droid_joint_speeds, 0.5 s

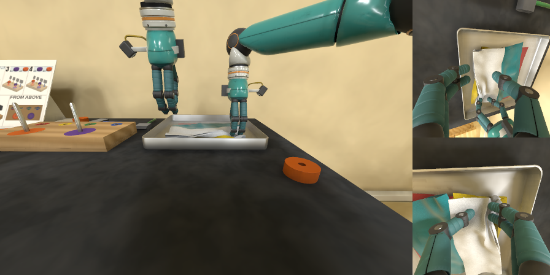R joints 104 36 -69 60 89 -94 -134, 605 -91 30, -9 0 -100, -100 0 9, 23, tips 0 -20 146, 12 20 147, -12 20 147. L joints 109 53 -69 104 -102 89 74, 551 87 118, 31 0 -95, 95 -2 31, 39, tips 0 29 146, 12 -28 147, -12 -27 147. Torso joints 407. Base. Head 0 20. Camera 192 0 155, 94 0 -34, 0 -100 0

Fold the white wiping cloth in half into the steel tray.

[0.04, -0.20, 0.00, -0.47, 0.09, -0.16, -0.25, 0.81, 0.000, 0.000, 0.000, 0.000, 0.000, 0.000, 0.000, 0.000, 0.000, 0.00, 0.00, 0.00, 0.00, 0.00, 0.00, 0.00, 0.69, 0.000, 0.000, 0.000, 0.000, 0.000, 0.000, 0.000, 0.000, 0.000, 0.000, 0.000, 0.000, 0.000, 0.00, 0.00]
